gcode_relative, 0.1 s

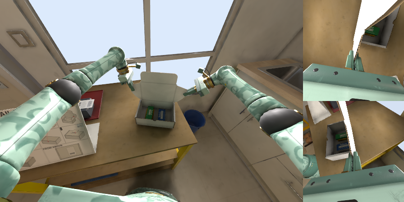R 624 -144 965, 1 74 -67, 100 -2 0, 2. L 631 185 967, -1 -26 -97, -100 3 0, 2. Base. Camera 142 9 1386, 68 8 -73, 11 -99 0

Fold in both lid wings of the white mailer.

T1 G91 G1 X-2.2 Y0.7 Z-0.7 A0.0 B0.2 C-3.0 S0.0
T2 G91 G1 X-2.6 Y-0.4 Z0.2 A0.0 B0.1 C3.0 S0.2
